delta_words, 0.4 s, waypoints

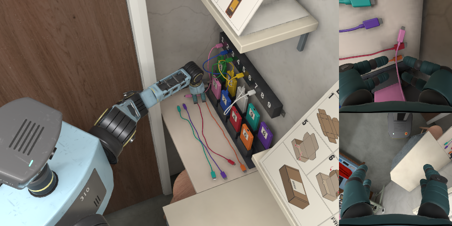R -129 675 122, 0 100 0, 49 0 87, 112, tips 19 -66 131, 19 66 131, -19 66 131, -19 -66 131. L 60 1193 1002, 13 95 29, -12 -28 95, 24, tips 19 20 110, 19 -20 109, -19 -20 109, -19 20 109. Base. Camera 1240, -5 80 60, 100 6 0

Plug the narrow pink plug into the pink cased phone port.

R right 0 L right 10 down 42 away 17 tipaway 2 cw 1 tipright 1 close 1t500499500i500500500m500500500r500501500
